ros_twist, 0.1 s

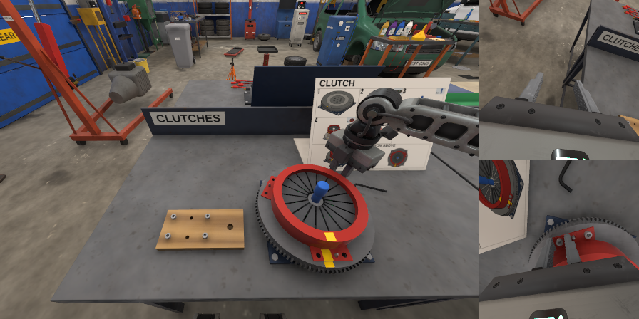R 434 -279 75, -1 0 -100, -89 -45 0, 22. L 344 531 228, 76 6 -64, 8 -100 0, 60. Base. Head 0 44. Camera 122 0 439, 72 0 -70, 0 -100 0

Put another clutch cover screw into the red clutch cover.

right_twist: {linear: {x: 0.047, y: -0.062, z: 0.095}, angular: {x: -0.30, y: -0.22, z: 0.61}}
right_gripper: {position: 0.027}
left_twist: {linear: {x: 0.000, y: 0.000, z: 0.000}, angular: {x: 0.00, y: 0.00, z: 0.00}}
left_gripper: {position: 0.060}
cmd_vel: {linear: {x: 0.000, y: 0.000}, angular: {z: 0.00}}
head: {pan: 0.00, tilt: 0.00}
